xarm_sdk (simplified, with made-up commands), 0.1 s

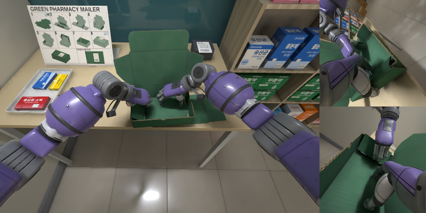R 539 -53 17, 6 0 -100, 14 99 1, 68, tips 15 4 124, 21 86 125, 4 88 125, -12 88 122. L 513 96 43, 36 24 -90, -19 96 18, 44, tips 14 -19 124, 20 -78 125, 3 -78 124, -13 -70 122. Base. Head 0 54. Camera 137 -2 546, 59 0 -81, 0 -100 0
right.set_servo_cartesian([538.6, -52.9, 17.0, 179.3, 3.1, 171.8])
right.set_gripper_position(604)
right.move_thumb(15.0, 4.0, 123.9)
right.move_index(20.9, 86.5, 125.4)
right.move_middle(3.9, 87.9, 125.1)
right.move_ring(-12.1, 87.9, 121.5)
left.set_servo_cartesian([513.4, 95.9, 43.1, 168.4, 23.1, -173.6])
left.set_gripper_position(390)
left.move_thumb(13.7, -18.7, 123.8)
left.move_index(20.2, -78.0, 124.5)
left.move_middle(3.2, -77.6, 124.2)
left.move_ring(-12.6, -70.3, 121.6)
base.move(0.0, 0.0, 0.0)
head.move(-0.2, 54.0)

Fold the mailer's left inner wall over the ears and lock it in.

right.set_servo_cartesian([538.0, -54.9, 1.4, 179.8, 2.8, 171.9])
right.set_gripper_position(589)
right.move_thumb(15.3, 6.6, 124.2)
right.move_index(21.1, 87.2, 125.4)
right.move_middle(4.0, 87.3, 125.2)
right.move_ring(-12.1, 88.1, 121.5)
left.set_servo_cartesian([513.7, 110.1, 23.5, 169.6, 23.6, -174.7])
left.set_gripper_position(253)
left.move_thumb(15.9, -26.4, 122.9)
left.move_index(21.3, -71.0, 124.7)
left.move_middle(3.9, -74.1, 124.9)
left.move_ring(-12.6, -70.8, 121.6)
head.move(-0.1, 54.0)
